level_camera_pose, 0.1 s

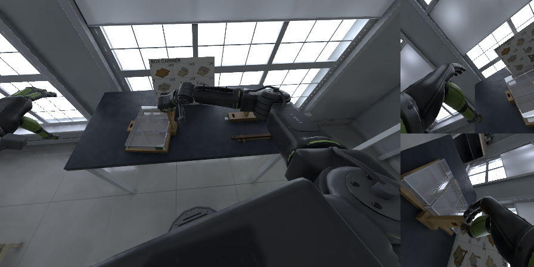R -164 485 513, -5 85 52, -100 -6 0, 7, tips 16 34 125, 23 56 125, 5 55 124, -10 43 56, -22 42 51. L -459 303 293, -7 82 57, 11 57 -81, 96, tips 15 20 118, 21 -114 120, 4 -114 121, -13 -115 117, -28 -112 97. Base. Camera 661, 0 80 60, 100 0 0
R459621378495585552400494500007t500500500i500500500m500500500r500500500l500500500 L385576323493582557511557419096t500500500i500500500m500500500r500500500l500500500 B500500500

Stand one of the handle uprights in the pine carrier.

R459624378497586551400496500000t504539480i497482492m500481490r500500499l501499501 Lt500500501l500499499
